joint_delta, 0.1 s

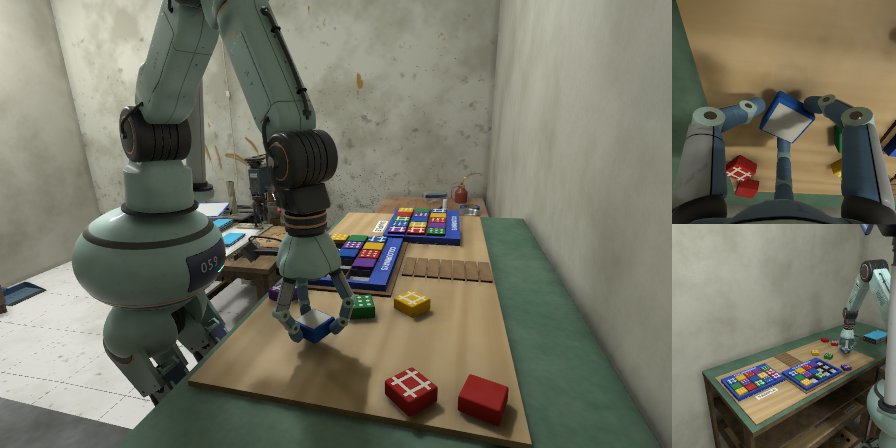R joints 29 37 105 7 33 -99, 412 -242 53, -1 0 -100, 42 91 0, 51, tips 0 -33 146, 30 17 146, -29 17 147. Torso joints 284. Base. Camera 600 -721 366, -27 92 -29, 96 27 -5

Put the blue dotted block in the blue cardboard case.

R506502498500500494485i489498498m511498498
